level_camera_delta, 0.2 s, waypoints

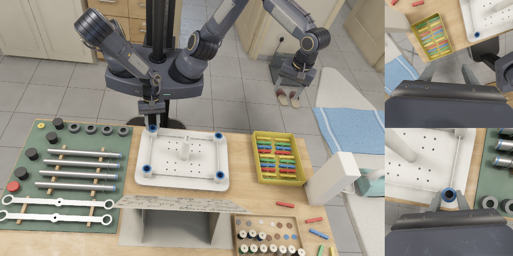R -53 976 743, 9 91 -41, -97 -1 -23, 37. L 438 680 727, 0 100 0, -90 0 44, 66. Base. Camera 1061, 10 79 61, 99 -13 0

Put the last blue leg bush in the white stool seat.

R501505500501500499519 L499500500 B501499500
